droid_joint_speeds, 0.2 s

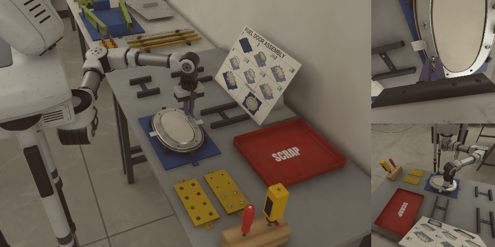R joints -69 97 83 110 80 94 49, 690 108 929, 0 0 -100, -100 2 0, 10. Torso joints 587. Base. Camera 191 -951 1788, 33 71 -62, 91 -41 1

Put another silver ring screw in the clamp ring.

[0.02, -0.07, 0.01, 0.00, 0.07, 0.02, -0.01, 0.94, -0.005, 0.000, 0.000, 0.00]
